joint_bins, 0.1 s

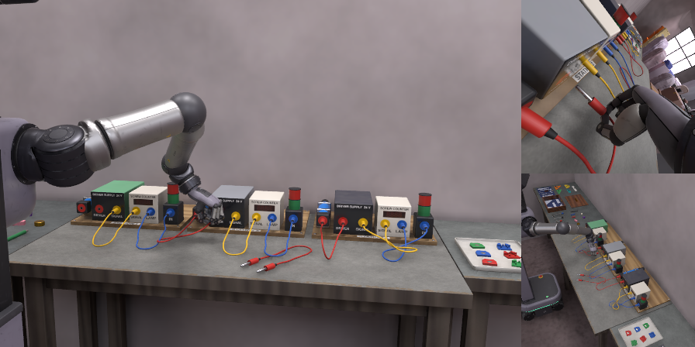R joints 117 45 34 91 81 80 -41, 504 -344 42, 4 0 -100, -9 -100 0, 0, tips 15 31 90, 16 43 91, 6 37 53, -9 36 47. Torso joints 709. Base. Camera -897 -689 469, 97 14 -19, 15 -99 1

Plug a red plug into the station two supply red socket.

128 128 128 127 128 128 128 1 128 128 128 128 128 128 128 128 128 128 128 128 128 128 128 128
